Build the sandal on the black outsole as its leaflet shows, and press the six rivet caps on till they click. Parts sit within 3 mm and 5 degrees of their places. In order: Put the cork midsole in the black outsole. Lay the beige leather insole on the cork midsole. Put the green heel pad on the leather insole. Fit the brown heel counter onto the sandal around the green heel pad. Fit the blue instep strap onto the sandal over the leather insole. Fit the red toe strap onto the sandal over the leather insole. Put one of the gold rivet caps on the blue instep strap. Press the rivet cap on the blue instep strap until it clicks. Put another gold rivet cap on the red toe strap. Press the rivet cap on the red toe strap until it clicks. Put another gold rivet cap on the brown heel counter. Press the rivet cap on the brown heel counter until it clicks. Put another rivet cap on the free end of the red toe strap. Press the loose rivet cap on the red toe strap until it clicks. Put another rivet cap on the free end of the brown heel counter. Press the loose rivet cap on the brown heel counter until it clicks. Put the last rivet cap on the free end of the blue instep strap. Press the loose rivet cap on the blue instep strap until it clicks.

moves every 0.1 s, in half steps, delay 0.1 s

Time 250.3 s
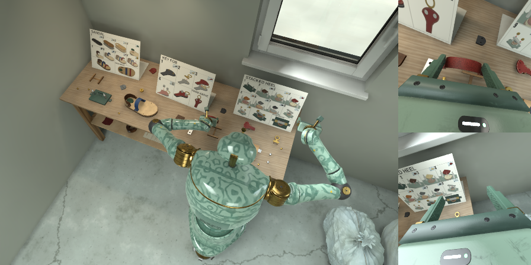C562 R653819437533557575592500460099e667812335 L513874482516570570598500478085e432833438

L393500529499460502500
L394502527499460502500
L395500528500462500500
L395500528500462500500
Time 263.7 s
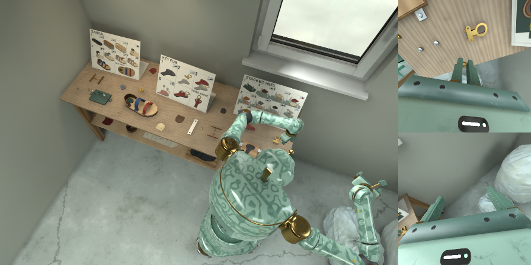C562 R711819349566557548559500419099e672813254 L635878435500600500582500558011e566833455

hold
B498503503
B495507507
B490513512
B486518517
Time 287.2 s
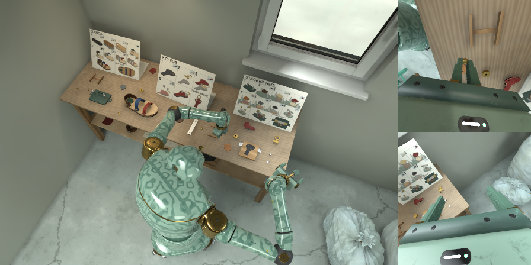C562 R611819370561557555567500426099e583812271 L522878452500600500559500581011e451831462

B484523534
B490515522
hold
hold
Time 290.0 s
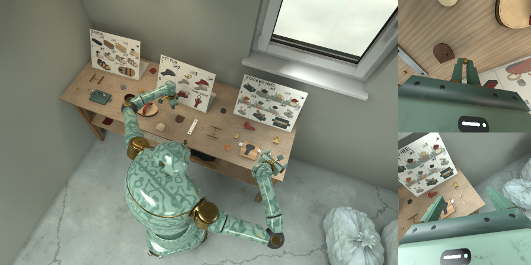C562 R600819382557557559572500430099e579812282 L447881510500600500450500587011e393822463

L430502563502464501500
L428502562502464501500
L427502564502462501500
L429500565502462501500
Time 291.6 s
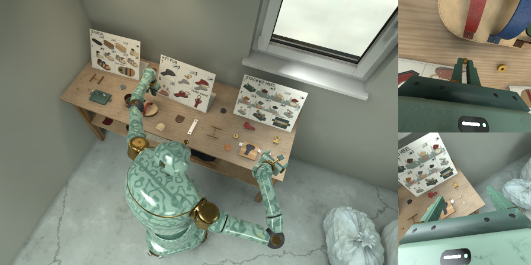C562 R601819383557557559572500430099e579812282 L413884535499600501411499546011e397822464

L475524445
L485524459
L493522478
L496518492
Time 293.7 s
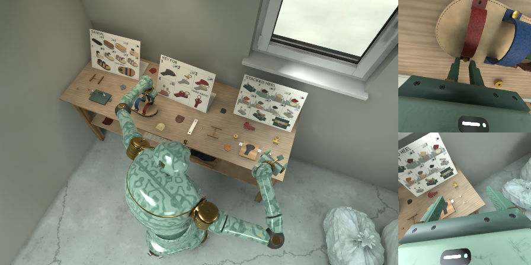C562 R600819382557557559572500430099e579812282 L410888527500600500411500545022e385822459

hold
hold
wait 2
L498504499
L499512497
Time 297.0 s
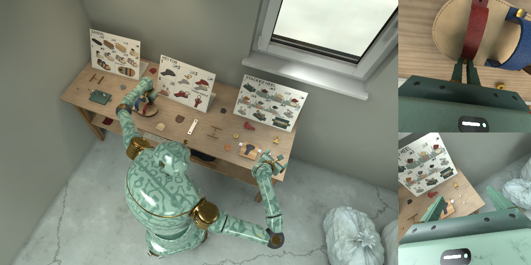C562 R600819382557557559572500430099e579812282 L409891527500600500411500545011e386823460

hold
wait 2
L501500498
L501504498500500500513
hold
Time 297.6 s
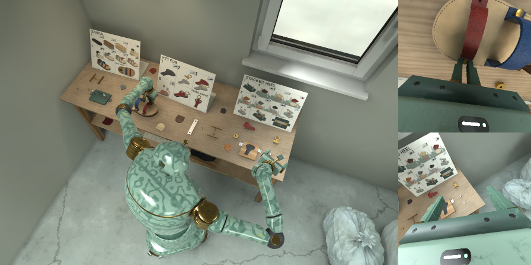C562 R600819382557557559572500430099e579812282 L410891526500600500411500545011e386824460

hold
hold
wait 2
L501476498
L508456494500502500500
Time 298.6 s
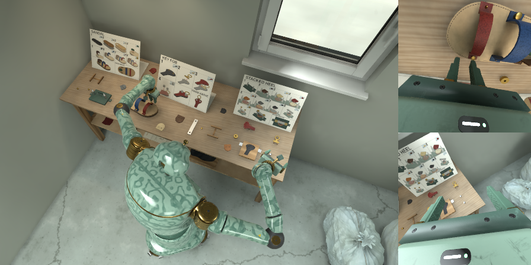C562 R600819382557557559572500430099e579812282 L419883522500600501416500554024e383820459

L590482448498528499500e514496507
L592486449498528499500
L592490449498528499500
L592494449498528499500
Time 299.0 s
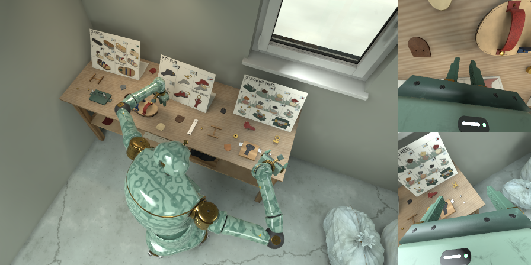C562 R600819382557557559572500430099e579812282 L438879511500600500428499570024e387821461

L592496449499528497500
L590500448501528498500
L590500448500528500500
L592498449500528500500
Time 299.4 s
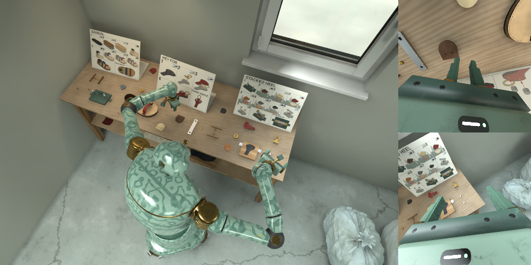C562 R600819382557557559572500430099e579812282 L455879502500600500442500581024e394823463

L592500449498528499500
L590502448498528499500
L590506448500528500500
L590510448501528498500
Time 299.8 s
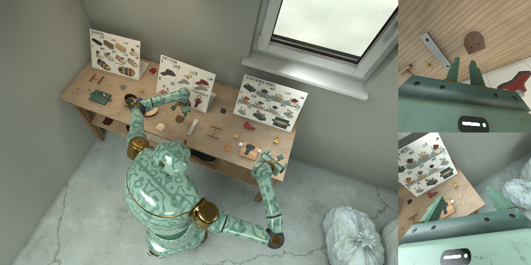C562 R600819382557557559572500430099e579812282 L476879490499600500462500593024e411828465

L589516450501528498500
L587520450499528497500
L587522450498528499500
L582522452500526500500
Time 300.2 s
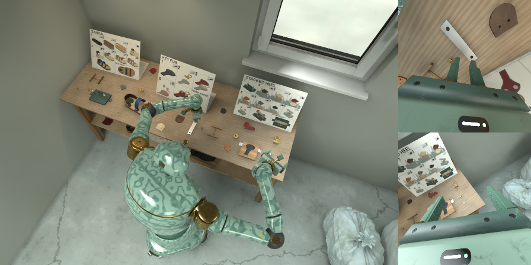C562 R600819382557557559572500430099e579812282 L495883480500600500482500598024e427832464

L553514469501516498500
L519504488501506498500
hold
hold
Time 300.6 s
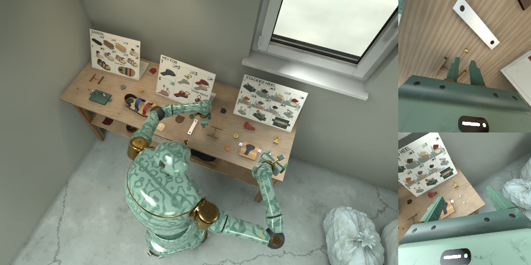C562 R601819382557557559572500430099e579812282 L504886475500600500492500600024e434834462

hold
hold
L485526499
L475552500
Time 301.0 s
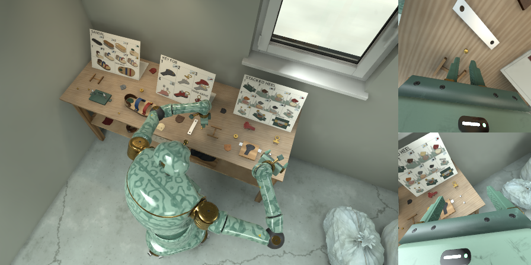C562 R601819382557557559572500430099e579812282 L504886475500600500492500600024e433834462

L477556500
L487542500
L494530498
L497522497
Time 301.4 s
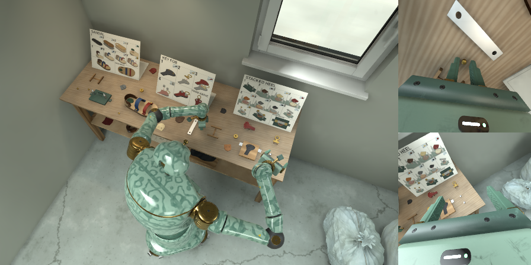C562 R600819382557557559572500430099e579812282 L500896475500600500492500600024e430839461

L498512499
hold
hold
hold
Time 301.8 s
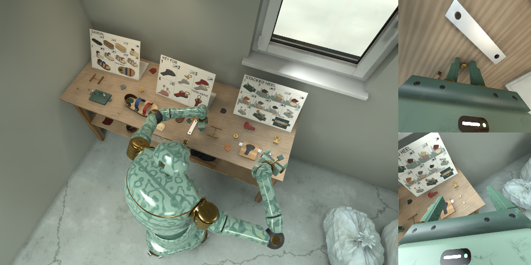C562 R600819382557557559572500430099e579812282 L500899475500600501492499600024e430840460

L500500500
L502496501
hold
hold
hold
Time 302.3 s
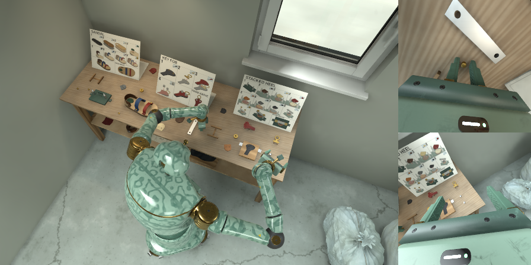C562 R600819382557557559572500430099e579812282 L500898475500600500492500600024e430840460

L499498497500500500476
hold
hold
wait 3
L500476500
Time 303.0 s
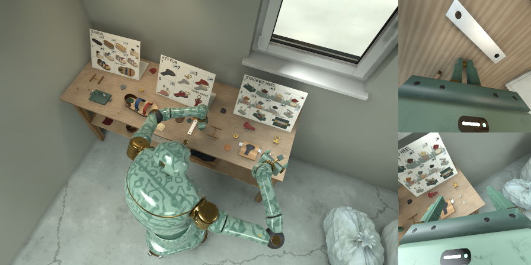C562 R600819382557557559572500430099e579812282 L500898475500600500492500600011e430840460

L503452497
L514438477
L524434455
L535432436
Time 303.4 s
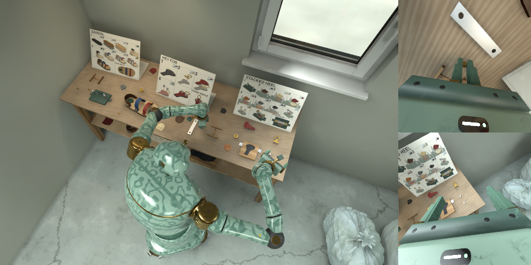C562 R600819382557557559572500430099e579812282 L502890473500600500492500600011e430836462

L539436431
L526458454
L508484482
hold
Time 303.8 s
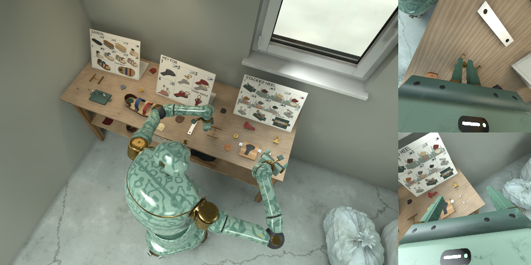C562 R601819382557557559572500430099e579812282 L509878460500600500492500600011e437830463

hold
hold
B499506506
B497515516
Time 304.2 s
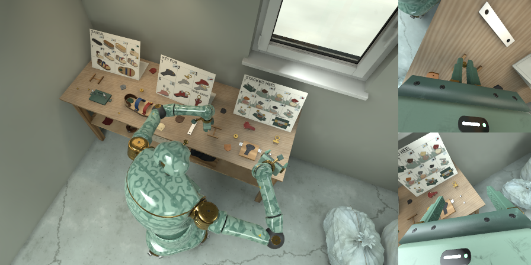C562 R600819382557557559572500430099e579812282 L508878460500600500492500600011e437830463

B494526527
B492536537
B490545545
B488550551
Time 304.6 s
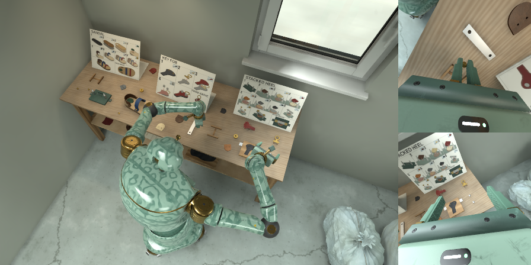C562 R585819402551557564578500437099e570812304 L487878472500600500483500599011e410830469

B486553554
B486554555
B487553554
B489548550
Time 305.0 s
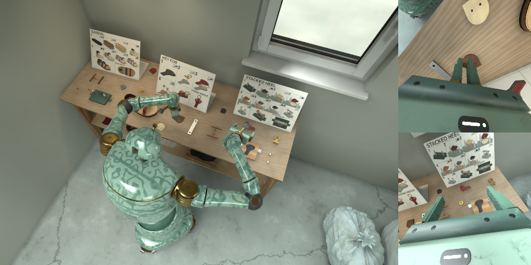C562 R557819430542557570586500448099e558812328 L449878486500600500470500595011e379830472

B490542543
B492533534
B495524524
B498512513
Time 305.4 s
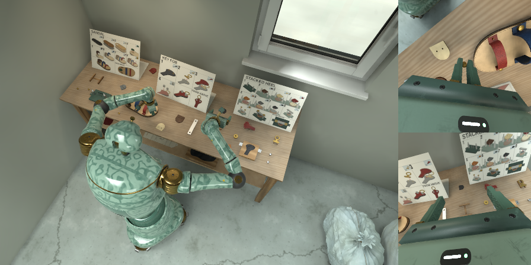C562 R524819454533557575592500460099e539812354 L411878495500600500457500590011e342830471

hold
hold
hold
hold
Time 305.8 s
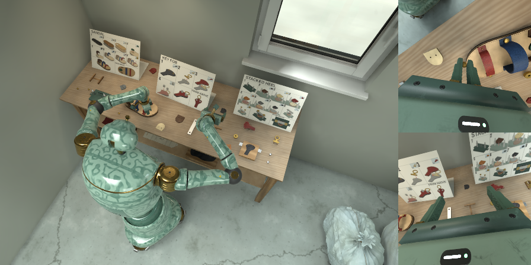C562 R522819456531557576592500462099e539812355 L408878495500600500456500590011e340830471

hold
hold
hold
hold
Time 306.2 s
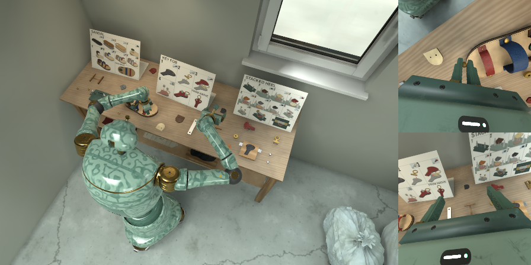C562 R522819456531557576592500462099e539812355 L408878495500600500456500590011e340830471

L493498502500498500500
L469498517500486500500
L440498532500472500500
L425500540500466500500
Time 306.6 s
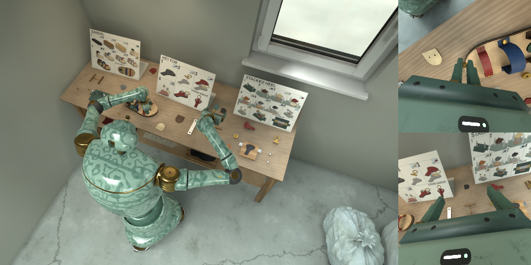C562 R522819456531557576592500462099e539812355 L405878497500600500452500588011e338829471

L421500540500464500500
L422498541500464500500
L422498541501464503500
L422498541501466503500
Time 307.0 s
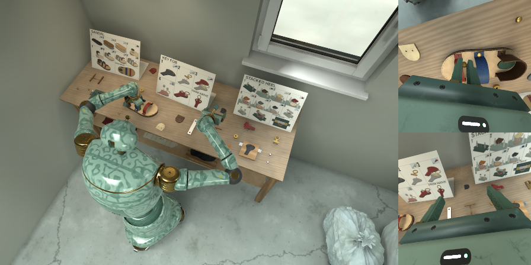C562 R522819456531557576592500462099e539812355 L389878505500600500431501573011e327827469

L422498541502466501500
L422498541500464500500
L428498539500466500500
L456498525502480501500
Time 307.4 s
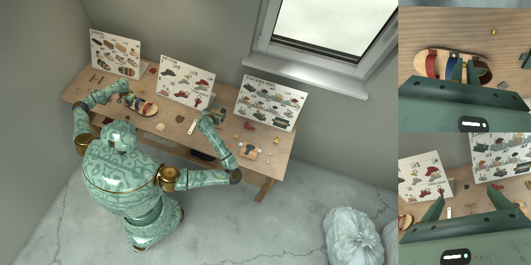C562 R522819456531557576592500462099e539812355 L373878514500600500415500553011e319825466

hold
L498500499
L501500498500500500500
L500504500
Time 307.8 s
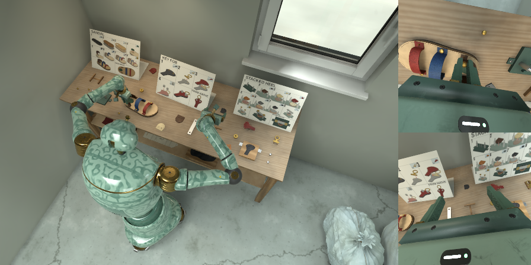C562 R522819456531557576592500462099e539812355 L367878517500600501411500545011e316824465

L501522503
L502540505
L502548505
L502542505500500500500
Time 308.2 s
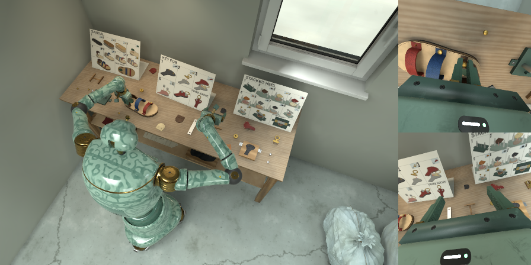C562 R522819456531557576592500462099e539812355 L368883518500600500411500545011e318828465

L501530503
L500520500
L500514500500500500500
L500510500
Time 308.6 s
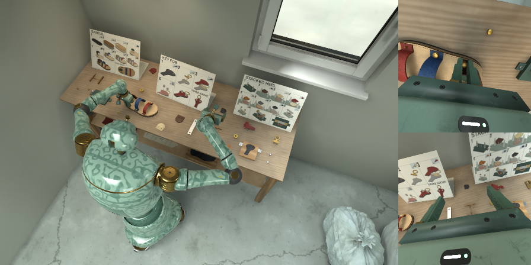C562 R522819456531557576592500462099e539812355 L368890519500600500411500545011e320830465

L501508498
L501508498
L501506498
hold
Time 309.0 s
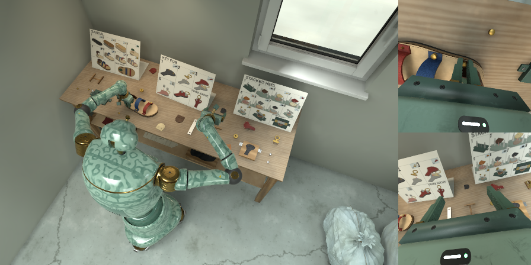C562 R522819456531557576592500462099e539812355 L368891519500600500411500545011e320831465

hold
hold
L498502499500500500511
hold
hold
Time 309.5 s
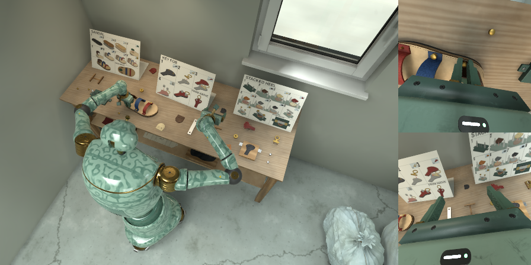C562 R522819456531557576592500462099e539812355 L368892519500600500411500545022e320831465

hold
L501496498
L501486498
L498476499
L498480499
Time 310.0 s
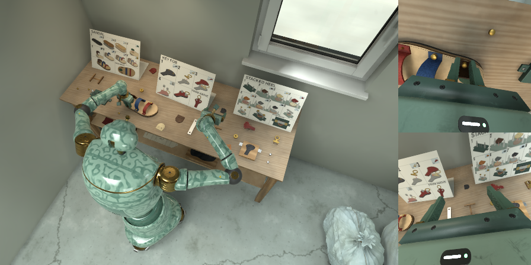C562 R522819456531557576592500462099e539812355 L368890519500600500411500545022e319830465

hold
hold
L500500500500500500478
hold
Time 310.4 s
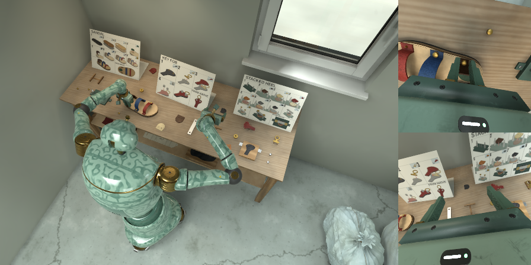C562 R522819456531557576592500462099e539812355 L368889519500600500411500545022e319830465

hold
hold
hold
L501506498
L501512498
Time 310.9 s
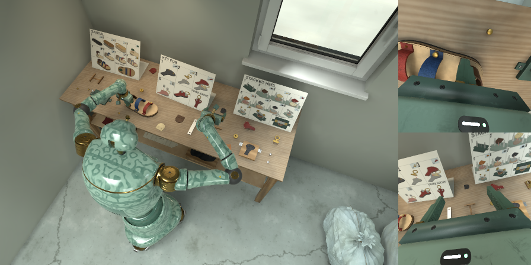C562 R522819456531557576592500462099e539812355 L368889519500600500411500545000e319830465

L500516500
L498518499
L498526499
L498532499
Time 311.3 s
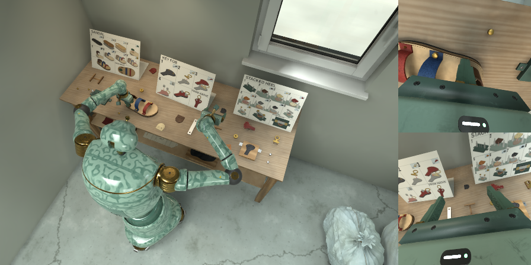C562 R522819456531557576592500462099e539812355 L368890519500600501411500545000e320830465

hold
L498528499
L498510499
L498492499497500501522
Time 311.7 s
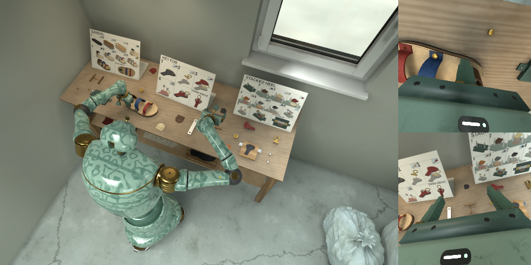C562 R522819456531557576592500462099e539812355 L368890518500600501411500545000e320830465

L500490500
L500490500
hold
L500500500
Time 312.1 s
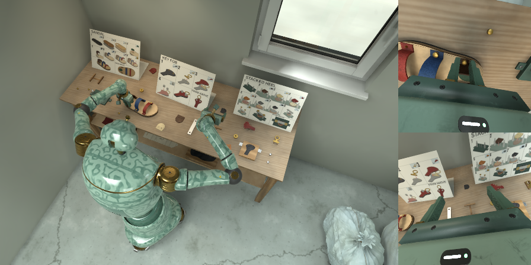C562 R522819456531557576592500462099e539812355 L368888519500600500411500545022e319830465

L500510500
L501518498
L499516497
L498508499
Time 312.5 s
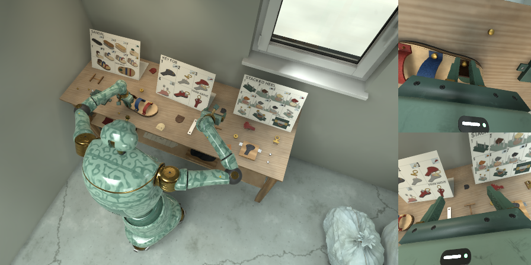C562 R522819456531557576592500462099e539812355 L368891519500600500411500545022e320831465

L498502499
hold
L501500498500500500478
L500500500
hold
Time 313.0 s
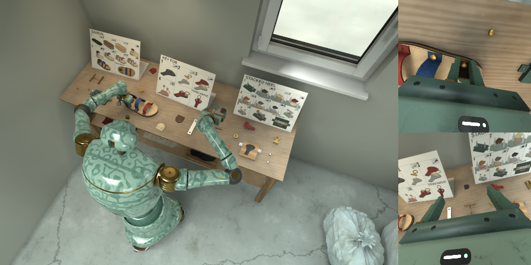C562 R522819456531557576592500462099e539812355 L368892519500600500411500545011e320831465

hold
hold
hold
L500496500
L500492500
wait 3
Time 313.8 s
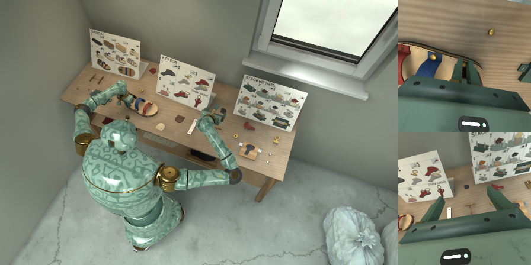C562 R522819456531557576592500462099e539812355 L368891519500600500411500545011e320831465

L498500499
L498504499500500500513
hold
L501500498
L501500498
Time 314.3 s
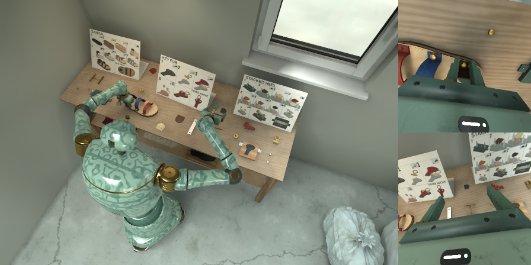C562 R522819456531557576592500462099e539812355 L368892519500600500411500545024e320831465

hold
hold
L498478499
L492460497
L470464483
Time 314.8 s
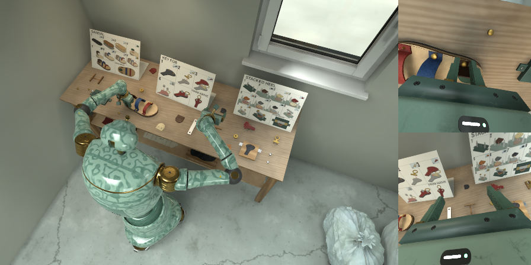C562 R522819456531557576592500462099e539812355 L367889519500600500411500545024e320830465

L443482468500498500500
L423494459500496500500
L423498459500496500500
L450500472498496499500
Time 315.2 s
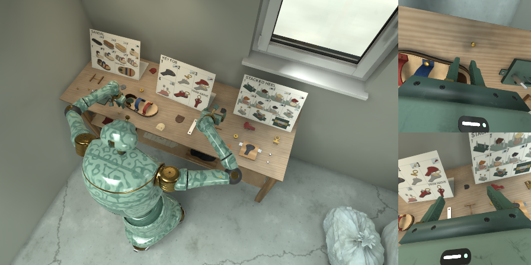C562 R522819456531557576592500462099e539812355 L354886511500600501410499543024e305826458

L480500489
hold
hold
L495526490
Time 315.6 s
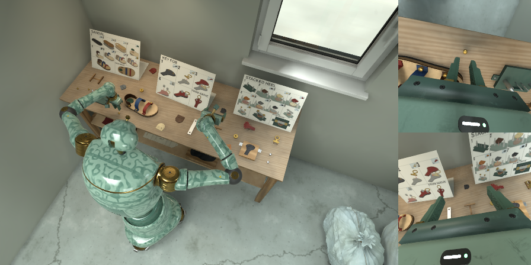C562 R522819456531557576592500462099e539812355 L351886510500600500409500542024e303825457

L492552480
L492556480
L496542488
L498530495
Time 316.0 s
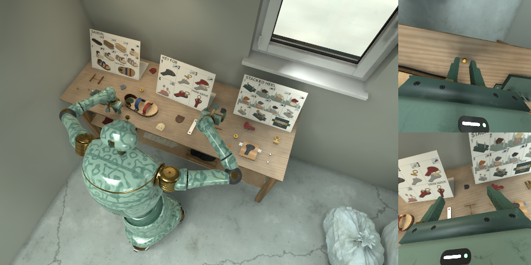C562 R522819456531557576592500462099e539812355 L350896507500600499409500542024e302829455

L499522497
L499512497
hold
L499504497500502500500
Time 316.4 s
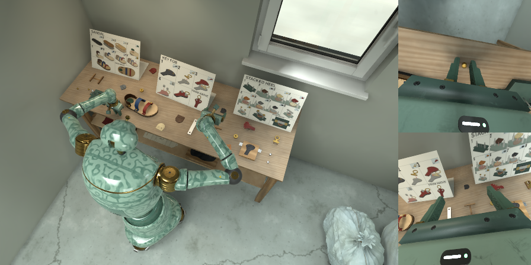C562 R522819456531557576592500462099e539812355 L350899506500600500409500542024e302830455

hold
hold
L500500500
L500496500
hold
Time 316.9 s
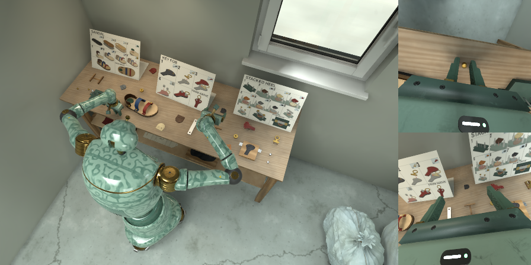C562 R522819456531557576592500462099e539812355 L350899506500600500410500543024e302830455

hold
hold
L500498500500500500476
hold
